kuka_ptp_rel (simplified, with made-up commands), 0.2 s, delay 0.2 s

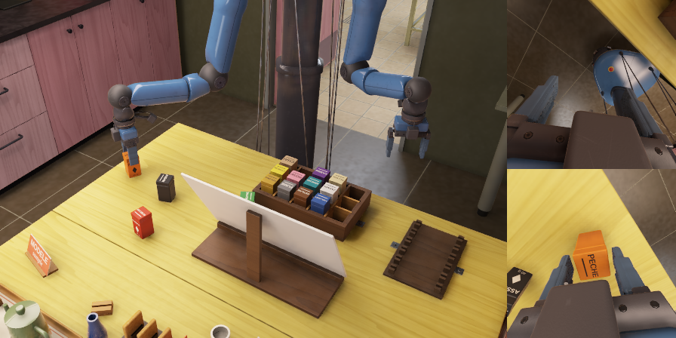R joints 56 8 91 0 -99 2, 308 -552 74, 0 0 -100, -85 -53 0, 59. L joints 29 -15 125 0 -110 -30, 300 340 127, 0 0 -100, 0 -100 0, 94. Torso joints 824. Base. Camera 1692 -43 1074, -80 -6 -60, -7 100 0

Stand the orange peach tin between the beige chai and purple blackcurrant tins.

R: PTP_REL {A1 -0.07, A2 0.07, A3 -0.11, A4 0.00, A5 0.04, A6 0.06}
R: GRIP(53.1)
